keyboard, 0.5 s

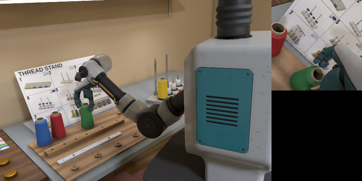R -239 416 978, 0 100 0, -80 0 59, 58, tips 15 11 124, 24 83 125, 6 84 126, -10 40 66, -21 39 60. Base. Camera 523, -2 34 94, 100 5 0

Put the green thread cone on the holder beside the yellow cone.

> f5 x14 thumb 0 3 0 index 0 -5 0 middle 0 -5 0 little 0 0 2
